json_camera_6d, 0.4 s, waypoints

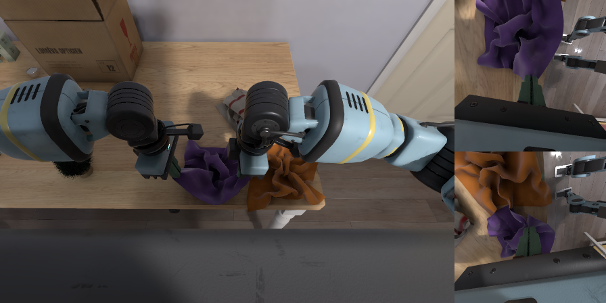R 35 46 527, -13 53 84, 4 85 -53, 1. L -124 46 527, 14 52 84, -12 85 -51, 2. Base. Head 0 58. Camera 1336, 0 -53 -85
{"right": {"position": [0.035, 0.046, 0.527], "rotation": [0.991, 0.032, 0.130, 0.042, 0.849, -0.527], "gripper": 0.001}, "left": {"position": [-0.124, 0.046, 0.527], "rotation": [0.983, 0.031, -0.179, -0.120, 0.851, -0.512], "gripper": 0.002}, "base": [0.000, 0.000, 0.000], "head": [-0.001, 1.018]}

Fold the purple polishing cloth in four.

{"right": {"position": [0.038, -0.005, 0.475], "rotation": [0.990, 0.030, 0.139, 0.048, 0.850, -0.524], "gripper": 0.000}, "left": {"position": [-0.139, -0.006, 0.477], "rotation": [0.993, -0.019, -0.118, -0.046, 0.852, -0.521], "gripper": 0.005}, "base": [0.001, 0.000, 0.000], "head": [-0.001, 1.018]}
